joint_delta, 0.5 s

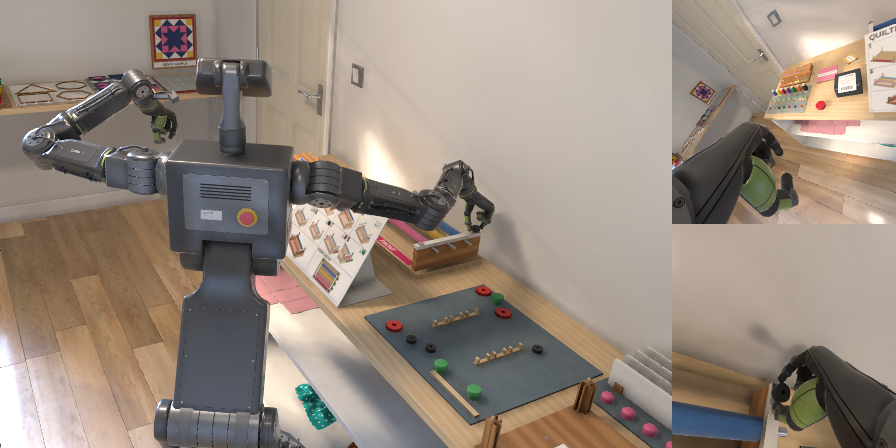R joints 42 63 -29 57 32 -73 60, 474 -700 927, -1 0 -100, 28 -96 0, 17, tips 11 24 124, 20 68 125, 7 45 69, -10 42 62, -21 40 56. L joints 83 73 -49 126 86 -89 36, 400 267 1168, 0 -1 -100, -96 27 0, 16, tips 17 -26 107, 17 -69 108, 6 -44 74, -10 -40 66, -22 -39 60. Torso joints 460. Base. Camera -1476 -281 1857, 90 1 -44, 4 -100 6

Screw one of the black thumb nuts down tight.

R500500500499500500500483t494515500i507485499m500500500l500500500 L500500500500500500500501t500500500i500500500m500500500r500501500l501500500 B500500500
